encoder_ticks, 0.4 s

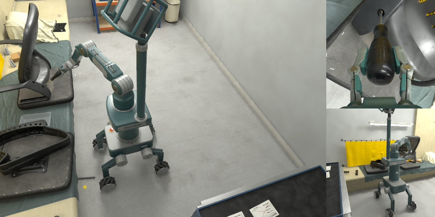R joints 63 70 70 82 46 -2, 461 -551 331, 81 -1 -59, 48 -58 66, 31. Base. Camera 192 1013 1569, -28 -59 -75, -94 33 9
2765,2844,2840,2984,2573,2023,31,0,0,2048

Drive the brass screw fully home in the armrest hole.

2762,2843,2838,2978,2569,2641,0,0,0,2048
